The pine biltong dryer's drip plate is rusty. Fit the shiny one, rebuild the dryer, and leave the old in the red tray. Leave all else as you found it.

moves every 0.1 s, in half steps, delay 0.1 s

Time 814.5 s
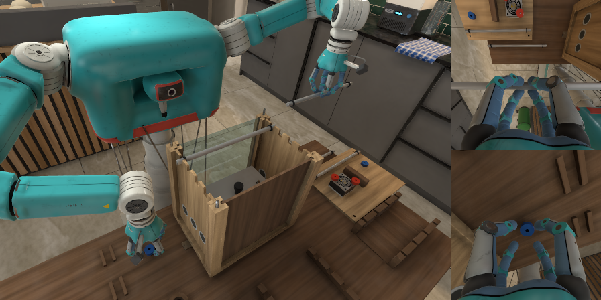C541 R461658330500600500424500565042t500472623i527500623m500528623r473500623e391587317 L577589419500600500480500402014t500513622i513500621m500487622r486500622e579541491

L420492426i482501490r519501489
L420496426
L418498426e493468403
L418496426i482501489r519501488
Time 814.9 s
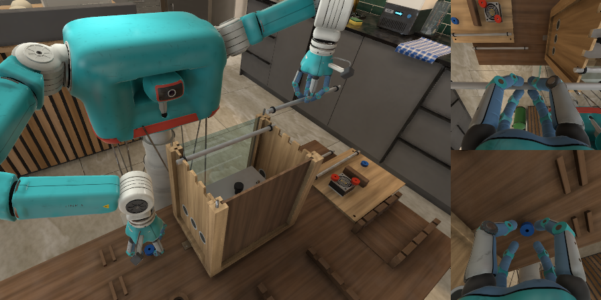C541 R461658330500600500424500565042t500472623i527500623m500528623r473500623e391587317 L559586403501600501480501402014t500513622i514500621m500487622r487500622e580534472

L420496426
L418498426
L418496426498500502500
L418496426i482501490r519501489e457482406
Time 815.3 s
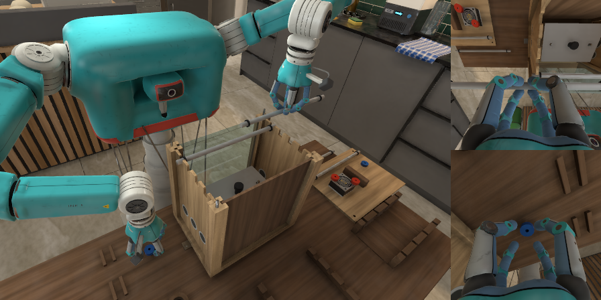C541 R461658330500600500424500565042t500472623i527500623m500528623r473500623e391587317 L542586386501600501480501402014t500513622i514500621m500487622r487500621e576529450

L421496428i482501490r519501489e449484408
L421496428i482501490r519501489e446490411
L423502431i482501489r519501488
L431512438i482501489r519501488
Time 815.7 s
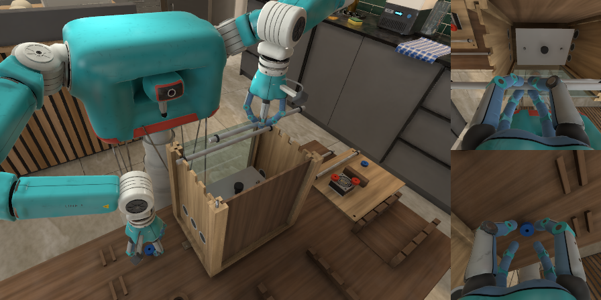C541 R461658330500600500424500565042t500472623i527500623m500528623r473500623e391587317 L522586368500600500480500402014t500513622i514500622m500487622r487500622e562526425

L456528462i482501489r519501488
L483542487i482501490r519501489
L498540500i482502490r519501489
L500532502i482502489r519502488
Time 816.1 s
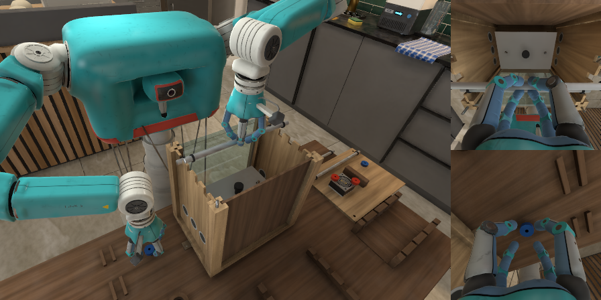C541 R461658330500600500424500565042t500472623i527500623m500528623r473500623e391587317 L514594361500600500480500402014t500513622i514500621m500487622r487500622e558529418

L498528502i482502489r519502488
L498524502i482502489r519502488
L500512502i482502490m501520488r519502489
Li482502490m501520488r519502489
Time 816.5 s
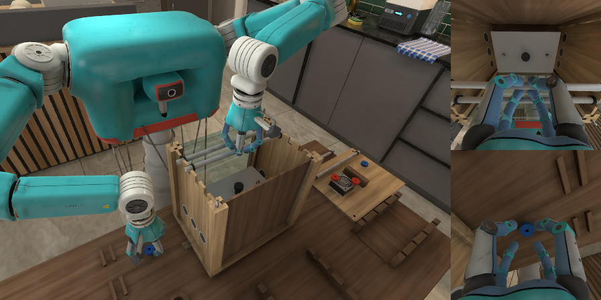C541 R461658330500600500424500565042t500472623i527500623m500528623r473500623e391587317 L514600361500600500480500402013t500513622i513500621m500487622r487500621e559531417

Li482502490m501520488r519502489
Li482502490m501520488r519502489
Li482502490m501520488r519502489
Li482502490m501520488r519502489
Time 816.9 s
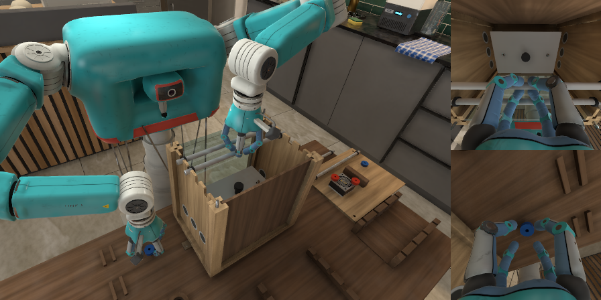C541 R461658330500600500424500565042t500472623i527500623m500528623r473500623e391587317 L514600361500600500480500402013t500513622i513500621m500487622r487500622e559532417

Li482502490m501520488r519502489
Li482502490m501520488r519502489
Lt500489494i486501493m501515492r515501492
Lt500496498i495501498m500505498r505501498
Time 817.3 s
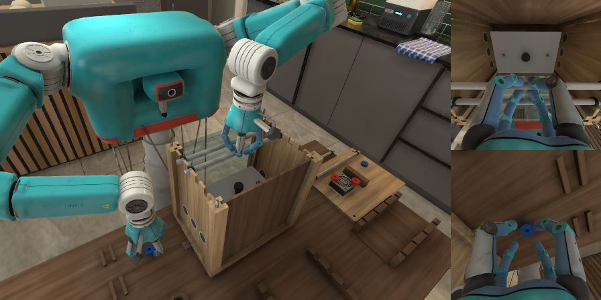C541 R461658330500600500424500565042t500472623i527500623m500528623r473500623e391587317 L514600361500600500480500402013t500513622i513500621m500487622r486500622e559532417

Lt500501500i501500500m500499500r499500500
Lt500502500i502500500m500498500r498500500
Lt500503500i503500500m500497500r497500500
Lt500504500i504500500m500497500r497500500
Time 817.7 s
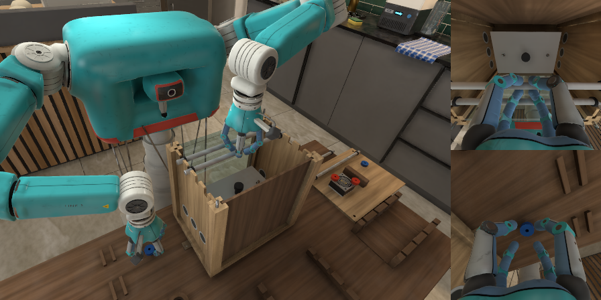C541 R461658330500600500424500565042t500472623i527500623m500528623r473500623e391587317 L514600361500600500480500402018t500516622i515500622m500484622r484500622e559532417

Lt500506500i506500500m500495500r495500500
Lt500505501i505500501m500494501r494500501
Li504500501
Lm500498501r498500501
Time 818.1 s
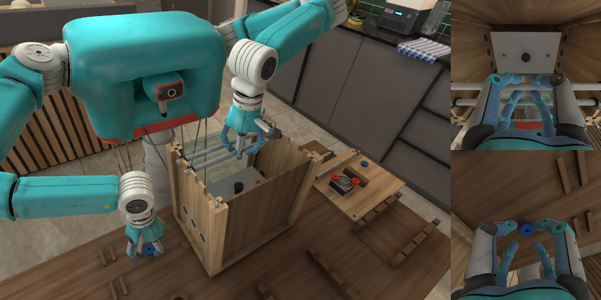C541 R461658330500600500424500565042t500472623i527500623m500528623r473500623e391587317 L514600361500600500480500402029t500521623i521500622m500479623r479500623e559532417

hold
hold
L498494502
L498476502
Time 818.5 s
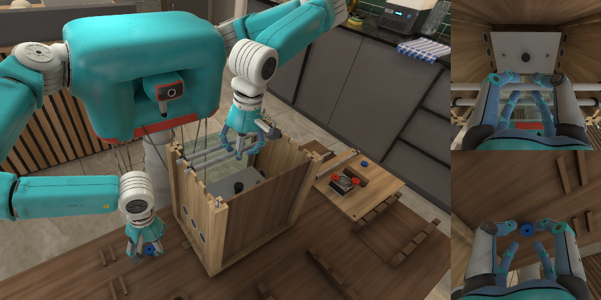C541 R461658330500600500424500565042t500472623i527500623m500528623r473500623e391587317 L514600361500600500480500402031t500522623i522500623m500477623r477500623e559532417

L503454504
L517446515
L538450529e521476545
L563466549
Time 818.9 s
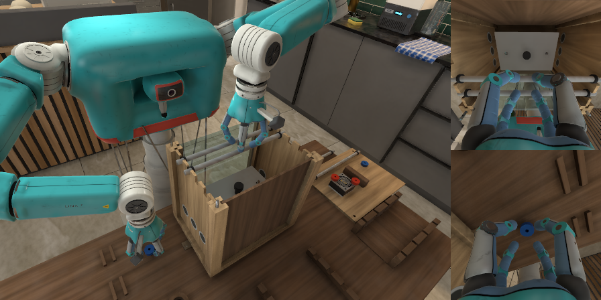C541 R461658330500600500424500565042t500472623i527500623m500528623r473500623e391587317 L516593362500600500480500402031t500522623i522500623m500478623r477500623e560529420

L579486560
L588496566
L588496566
L588496564
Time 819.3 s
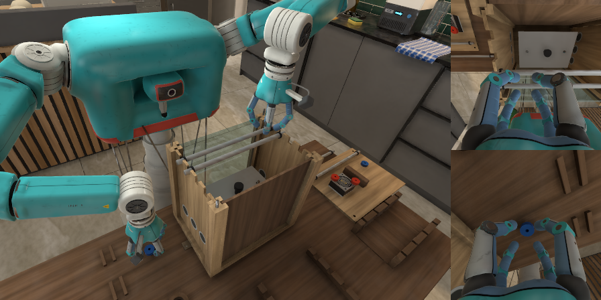C541 R461658330500600500424500565042t500472623i527500623m500528623r473500623e391587317 L535588375500600500480500402031t500522623i522500623m500478623r477500623e573529441

L586496565e532512590
L588500566e526514591
L586504567e523522587
L584518565e518526582
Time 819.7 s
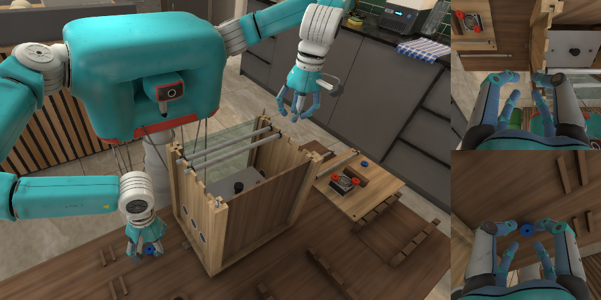C541 R461658330500600500424500565042t500472623i527500623m500528623r473500623e391587317 L552588387500600500480500402031t500522623i522500623m500478623r477500623e578531456

L580530564
L575546559
L568558554
L557572550
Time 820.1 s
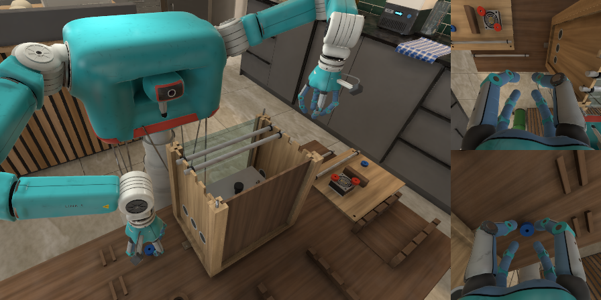C541 R461658330500600500424500565042t500472623i527500623m500528623r473500623e391587317 L571597402499600500480500402031t500522623i522500623m500478623r477500623e582540476

L547582544
L540590537
L533594534
L528596531e505522507
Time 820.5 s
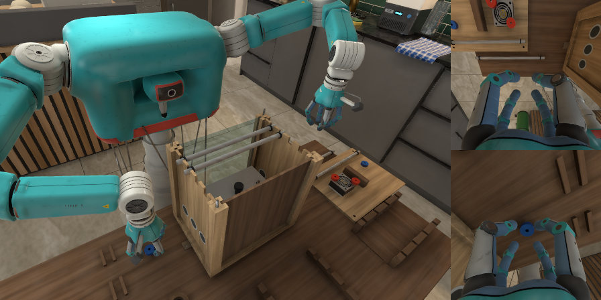C541 R461658330500600500424500565042t500472623i527500623m500528623r473500623e391587317 L582616411499600500480500402031t500522623i522500623m500478623r477500623e583546483

L526596530e506518501
L528598529
L526598530
L523594526
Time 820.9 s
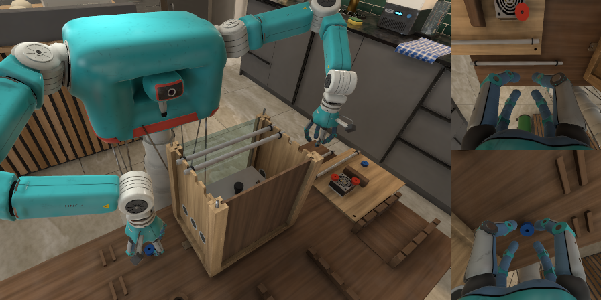C541 R461658330500600500424501565042t500472623i527500623m500528623r473500623e391587317 L588638418499600500480500402031t500522623i522500623m500478623r477500623e585551482

L518584519
L509566513
L503546506
L500522502
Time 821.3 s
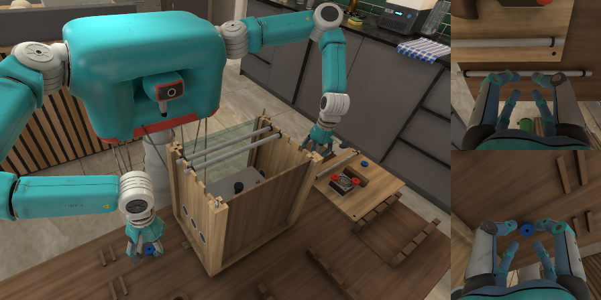C541 R461658330500600500424500565042t500472623i527500623m500528623r473500623e391587317 L591654421499600500479500402031t500522623i522500623m500478623r477500623e586556479

hold
hold
hold
hold
L500512500
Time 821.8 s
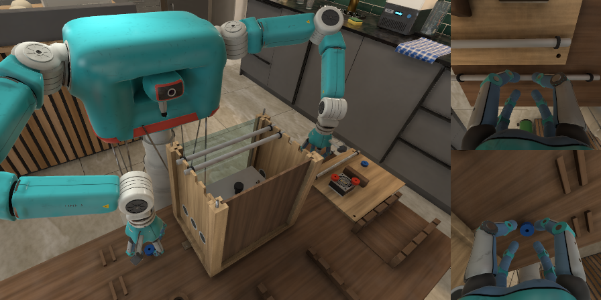C541 R461658330500600500424500565042t500472623i527500623m500528623r473500623e391587317 L591658421499600500480500402031t500522623i522500623m500478623r477500623e587557478

L498528502e504510479
L498532502
L500526502
L499516504
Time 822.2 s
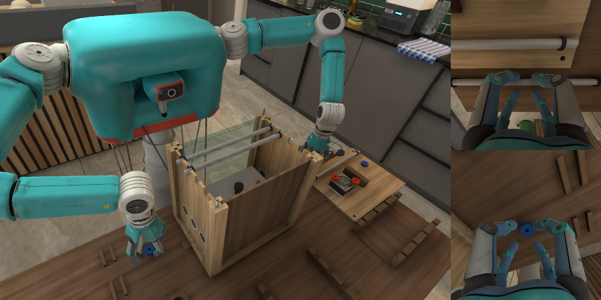C541 R461658330500600500424500565042t500472623i527500623m500528623r473500623e391587317 L591663421499600500479500402031t500522623i522500623m500478623r477500623e588560474

hold
hold
L500496500
Lt500496500i497500501m500505500r505500500
Lt500495500i496500501m500506500r506500500
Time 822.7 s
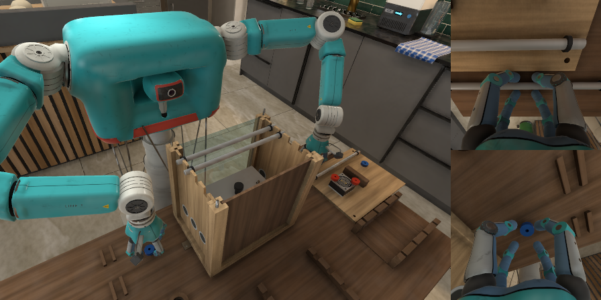C541 R461658330500600500424500565042t500472623i527500623m500528623r473500623e391587317 L591665422499600500479500402031t500522623i522500623m500478623r477500623e588560474

Lt500495500i495500500m500506500r506500500
Lt500495500i494500500m500505500r505500500
Lt500496498i493500497m500507497r507500497
Lt500490495i485500492m500516492r515500492
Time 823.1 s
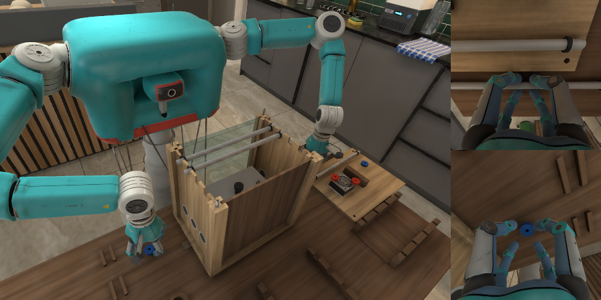C541 R461658330500600500424500565042t500472623i527500623m500528623r473500623e391587317 L591665422499600500480500402020t500517623i518500624m500483624r483500624e588560474

Lt500485491i478500487m500523486r522500486
Lt500485491i479500487m500522486r521500487
L498496500m500520488r518500489
L498484500m500519488
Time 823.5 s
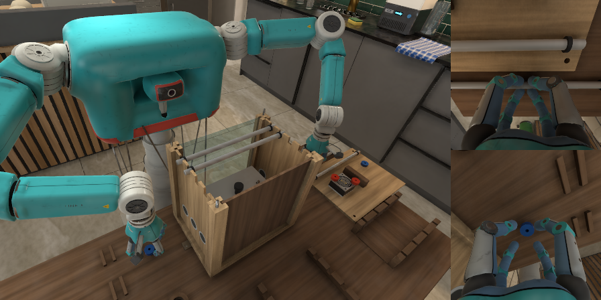C541 R461658330500600500424500565042t500472623i527500623m500528623r473500623e391587317 L591665422500600500480500402012t500513621i514500622m500488622r488500621e588560474

L500470502t500488493r519500489
L500464502
L498466502
L498480500
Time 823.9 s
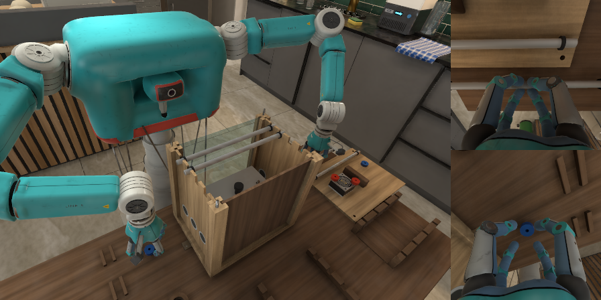C541 R461658330500600500424500565042t500472623i527500623m500528623r473500623e391587317 L591660422500600500480500402011t500512621i514500622m500488622r488500622e587558476

hold
L500496500
hold
hold
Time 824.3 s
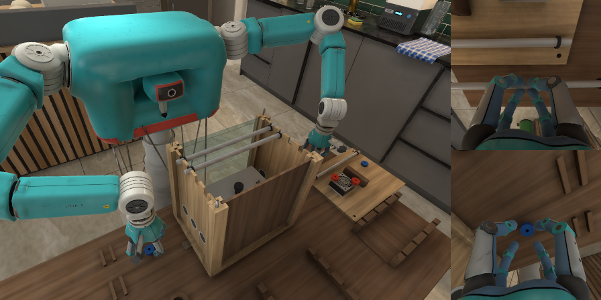C541 R461658330500600500424500565042t500472623i527500623m500528623r473500623e391587317 L591658422499600500480500402011t500512621i514500622m500488622r488500622e587557477

hold
L498474502
L498448502
L498420502
L498400502
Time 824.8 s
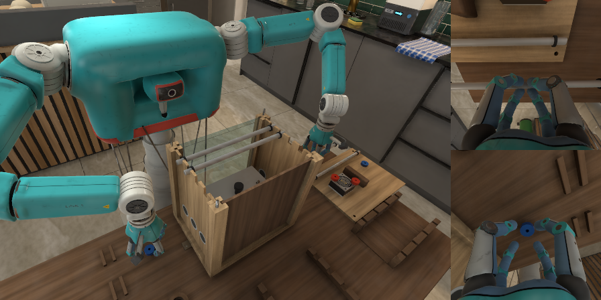C541 R461658330500600500424500565042t500472623i527500623m500528623r473500623e391587317 L591651422500600500480500402011t500512621i514500622m500488622r488500622e585553482

L500390502
L500388502
L498388502
L498388500
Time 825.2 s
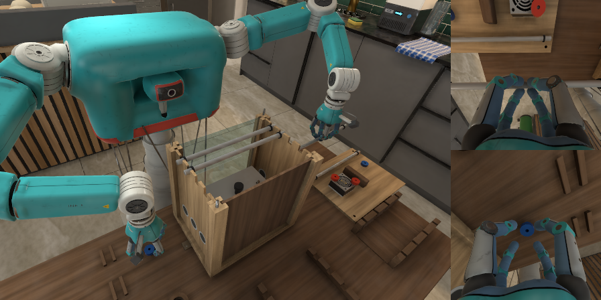C541 R461658330500600500424500565042t500472623i527500623m500528623r473500623e391587317 L591627422500600500480499402011t500512621i514500622m500488622r488500622e581548491

L498390500t500489494i480501487m501519488r519501487
L495390497
L483392487
L470400473e500474478
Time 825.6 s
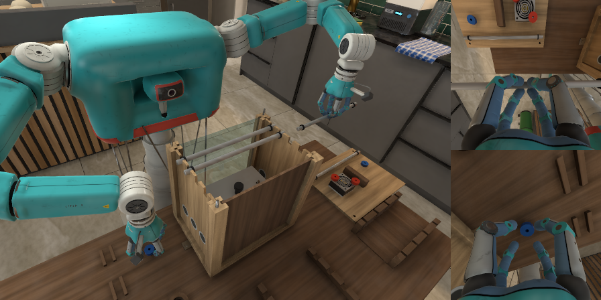C541 R461658330500600500424500565042t500472623i527500623m500528623r473500623e391587317 L591606421500600500480499402011t500512621i514500622m500488622r488500622e579545493

L453418456
L438436443
L428460433
L423480427
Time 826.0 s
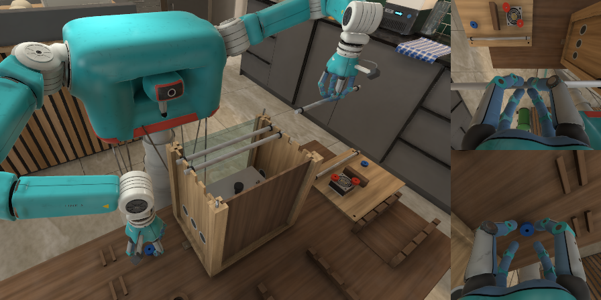C541 R461658330500600500424500565042t500472623i527500623m500528623r473500623e391587317 L581588412500600500480500402011t500512621i514500622m500488622r488500622e580540485

L420492426498502502500e500474418
L420494426e496474415
L420496426e491476410
L420498426
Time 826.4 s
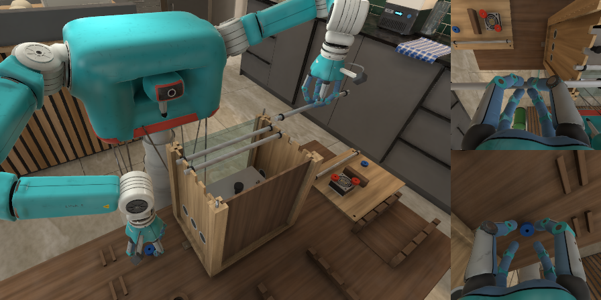C541 R461658330500600500424500565042t500472623i527500623m500528623r473500623e391587317 L562586394499600500479500402011t500512621i514500622m500488622r488500622e580533462

L420496426t500489495i480501487m501519488r519501487
L420496426i480501487m501519488r519501487
L418496426498500502500m501519488r520501487
L418496426i480501487m501519488r520501487e458486408
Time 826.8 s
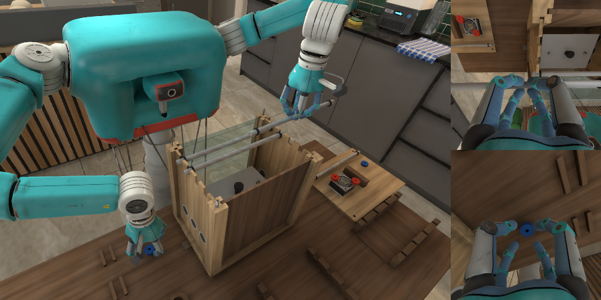C541 R461658330500600500424500565042t500472623i527500623m500528623r473500623e391587317 L544586378499600500479500402011t500512621i514500622m500488622r488500622e574530442

L418496426i480501487m501519488r520501487e450488412
L420496426i480501487m502519488r520501487e446496413
L423500429i480501487m502519488r520501487e445502419
L430508436498502502500i480501488m502519488r520501487e447506429
